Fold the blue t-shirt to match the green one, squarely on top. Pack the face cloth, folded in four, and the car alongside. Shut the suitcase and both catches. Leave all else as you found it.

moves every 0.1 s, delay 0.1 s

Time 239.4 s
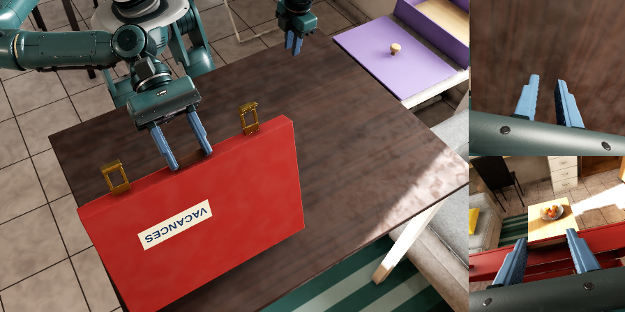C554 R490641355546542422413501450050e391628410 L546696485500600500552500415022e578630552

R495506513
R496506512502499502500
R497505510502499502500
R499503506501499502500
hold
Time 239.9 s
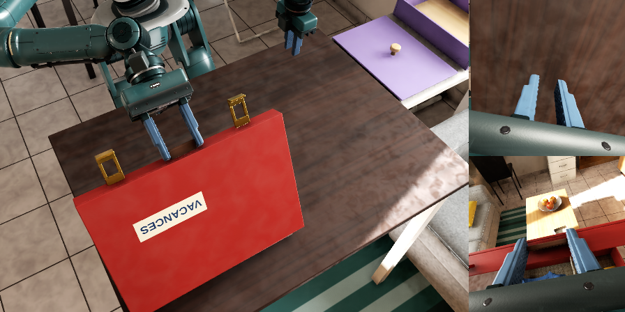C554 R487644362544546423413501451050e388628410 L546696485500600500552500415022e578630552

hold
hold
R500503505501499501500
R498505509501499502500
R496507512502499502500
R496507513502500502500e496497501
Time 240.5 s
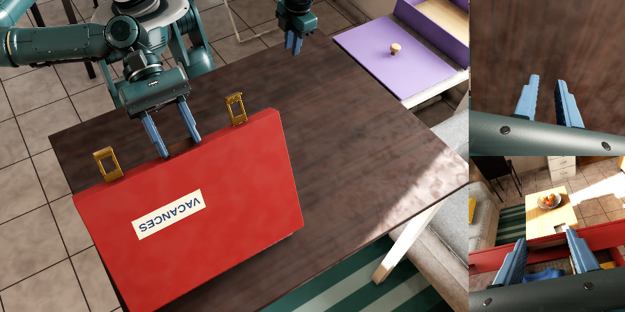C554 R485645364544548424413501450050e386629411 L546696485500600500552500415022e578630552

R495508514502500502500
R495509515503499503500
R494510516503499503500
R494510516503499502500
R494512517503499502500
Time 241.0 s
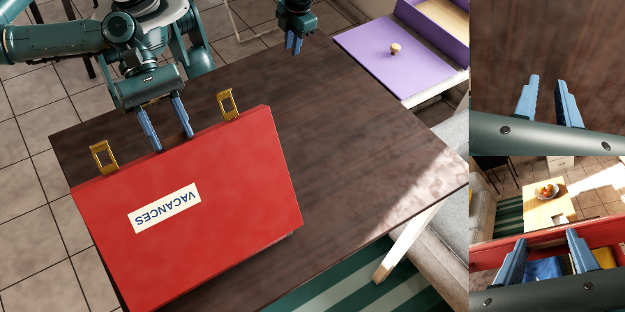C554 R481650371542552426413501451050e383629412 L546696485500600500552500415022e578629552

R493513517503499503500
R493514518503499503500
R493515518504500503500
R493516518504500503500
R493517517504499502500
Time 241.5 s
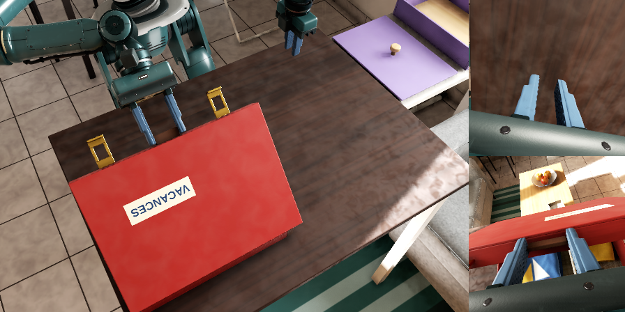C554 R477658380541558430413501451050e379631413 L546696485500600500552500415022e578629552

R493518516503499502500
R493519516504499502500e496503502
R494519515504499503500e497501501
R494520514504499503500
R494520514504499502500
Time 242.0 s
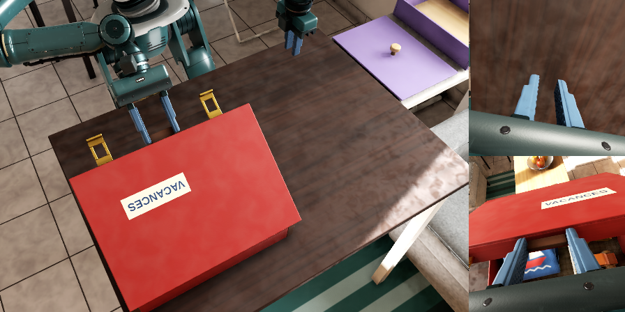C554 R472668388538564434413500450050e376633414 L546696485500600500552500415022e578629552

R495521513504500502500
R496520512504500502500
R496520511504499502500
R497519509504499502500
R497519509504499502500
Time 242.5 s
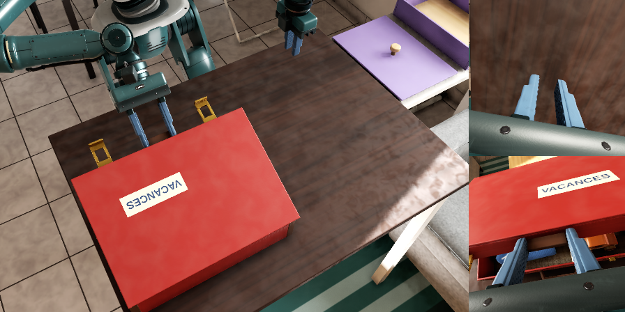C554 R469679394535570438413500451050e375636414 L546696485500600500552500415022e578630552

R497518508504499501500
R498518507504499501500
R498516506503499501500
R499516505503499501500e501501500
R499515505503499501500
